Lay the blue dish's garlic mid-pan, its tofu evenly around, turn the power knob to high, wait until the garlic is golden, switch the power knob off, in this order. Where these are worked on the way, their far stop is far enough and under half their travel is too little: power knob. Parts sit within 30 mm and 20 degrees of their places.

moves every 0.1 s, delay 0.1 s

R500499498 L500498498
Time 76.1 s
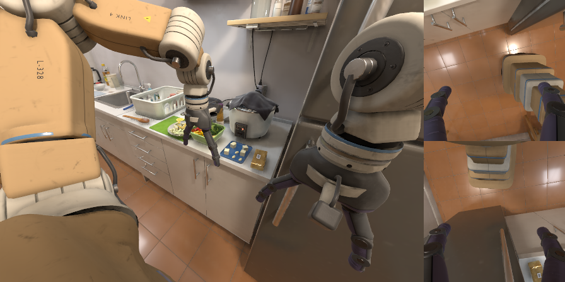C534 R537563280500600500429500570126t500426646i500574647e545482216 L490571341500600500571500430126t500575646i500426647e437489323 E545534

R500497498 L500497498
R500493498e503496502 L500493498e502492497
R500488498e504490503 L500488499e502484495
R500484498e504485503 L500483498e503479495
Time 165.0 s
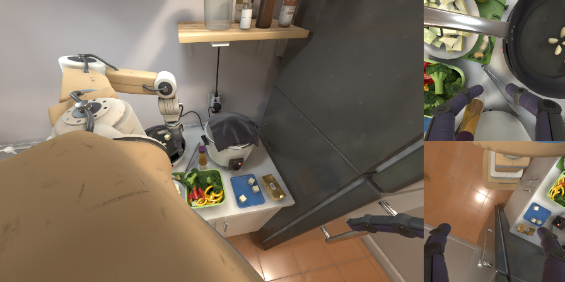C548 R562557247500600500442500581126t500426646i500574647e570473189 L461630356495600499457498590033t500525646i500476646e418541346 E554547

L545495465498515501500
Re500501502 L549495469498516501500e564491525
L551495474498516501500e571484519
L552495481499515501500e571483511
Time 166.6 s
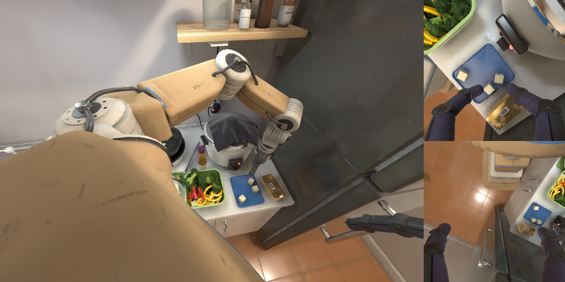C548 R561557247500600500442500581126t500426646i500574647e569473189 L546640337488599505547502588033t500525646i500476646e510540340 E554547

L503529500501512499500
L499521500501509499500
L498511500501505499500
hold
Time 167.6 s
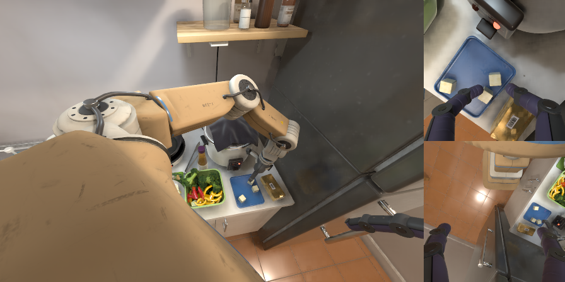C548 R561557247500600500442500581126t500426646i500574647e569473189 L549654337489599509563500577033t500525646i500476646e514550334 E554547

hold
hold
L499506499500499500500
L499514499500498500500
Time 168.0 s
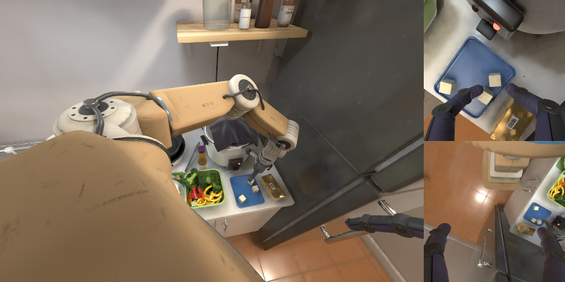C548 R561557247500600500442500581126t500426646i500574647e569473189 L549655338489599509563500578033t500525646i500476646e514550334 E554547

L499520499500498500500
L499523499
L499521499501499500500
L499516499
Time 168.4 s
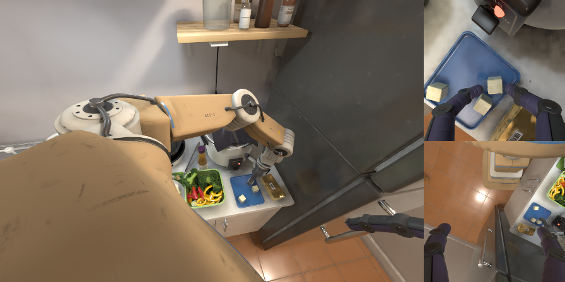C548 R561557247500600500442500581126t500426646i500574647e569473189 L549664338488599508561501579033t500525646i500476646e516557330 E554547

L499511499
L499506499
L499502499
hold
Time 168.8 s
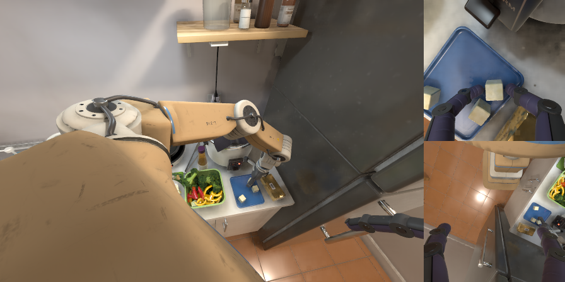C548 R561557247500600500442500581126t500426646i500574647e569473189 L549669338488599508561500579033t500525646i500476646e516563326 E554547

hold
hold
Lt500495500i500505500
hold
Lt500495500
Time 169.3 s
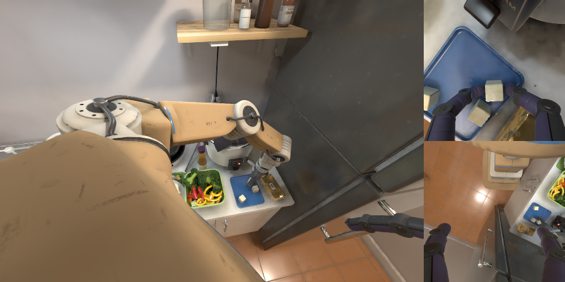C548 R561557247500600500442500581126t500426646i500574647e569473189 L549669338489599509561500579028t500522646i500478646e516563326 E554547

Lt500495500i500505500
Lt500495500i500505500
Lt500498499i500503499
Lt500497498i500507497
hold
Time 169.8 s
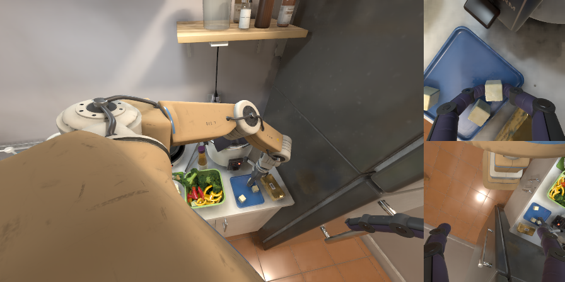C548 R561557247500600500442500581126t500426646i500574647e569473189 L549669338489599509561500579021t500519646i500481647e516563326 E554547

Lt500495499i500507498
hold
hold
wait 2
L499493499
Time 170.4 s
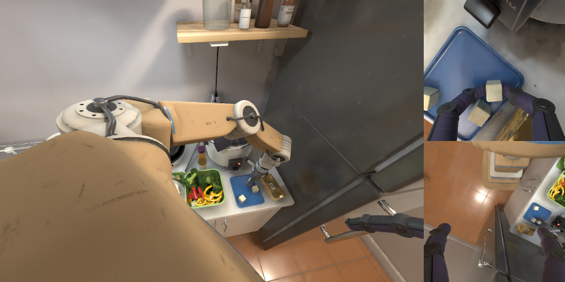C548 R561557247500600500442500581126t500426646i500574647e569473189 L549669338489599509561500579019t500518646i500482646e516563326 E554547

L499487499
L499480499
L498473499500499500500
L496464498e492477518
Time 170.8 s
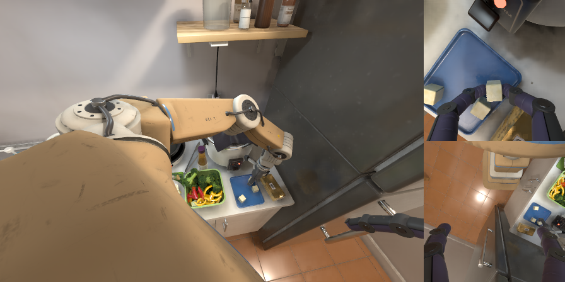C548 R561557247500600500442500581126t500426646i500574647e569473189 L549665338489599509561500579018t500518646i500483646e516559329 E554547

L491457498500499500500
L484454497499498501500
L476454494499498501500
L466460492
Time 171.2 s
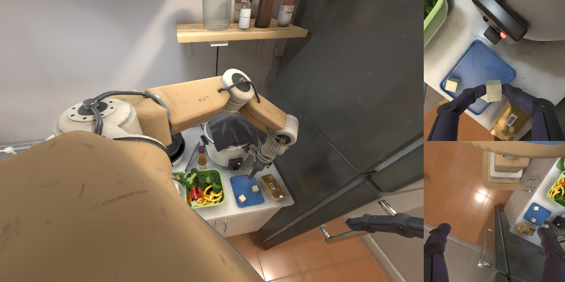C548 R561557247500600500442500581126t500426646i500574647e569473189 L546648337489599508559500581018t500518646i500483646e510547339 E554547

L457467490500498501500e472474523
L451479489e473479518
L447488488499498502500e472488516
L445494487499498501500e469496516
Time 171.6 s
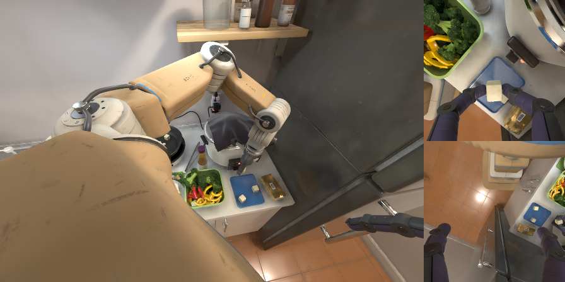C548 R561557247500600500442500581126t500426646i500574647e569473189 L529634333490599509558499582018t500517646i500483646e498535349 E554547

L445498488e470499514
L445499491500498501500
L444499494
L445499500499498502500
